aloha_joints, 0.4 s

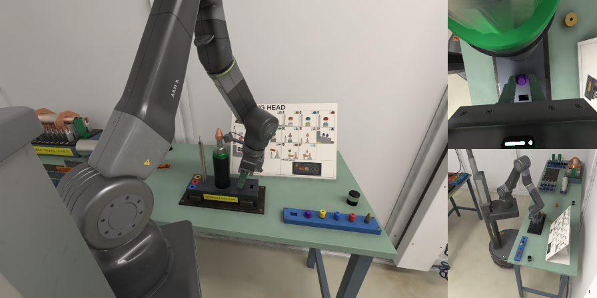R joints 51 44 99 21 47 -132, 306 -311 72, 13 26 -96, 90 -43 0, 24. Torso joints 495. Base. Camera -247 -154 504, 87 -16 -46, -22 -97 -6
[0.897, 0.774, 1.720, 0.371, 0.813, -2.299, 0.22, 0.495, 0.000, 0.000, 0.000]

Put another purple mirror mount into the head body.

[0.898, 0.748, 1.722, 0.365, 0.836, -2.289, 0.22, 0.495, 0.000, 0.000, 0.000]
